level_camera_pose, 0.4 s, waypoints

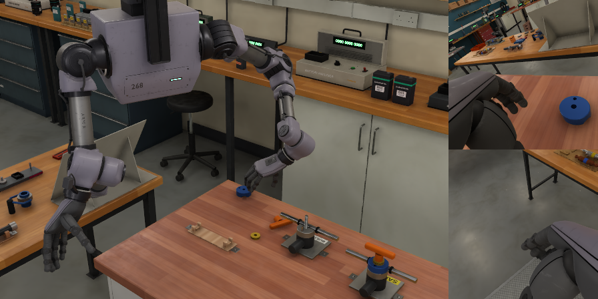R -376 816 1093, 34 73 -59, -89 45 4, 96, tips 15 -12 123, 26 105 124, 5 106 125, -16 106 122, -40 102 103. L 114 1012 1772, -14 97 19, 99 12 12, 75, tips 15 -2 124, 25 -92 126, 5 -92 125, -15 -92 122, -37 -91 108. Base. Camera 2024, -1 44 90, 100 2 0
R406704523534573441411545504096t500500500i500500500m500500500r500500500l500500500 L528753693486597519599512512075t500500500i500500500m500500500r500500500l500500500 B500500500

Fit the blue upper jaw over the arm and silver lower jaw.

L514762714505596529598500483075i500501500
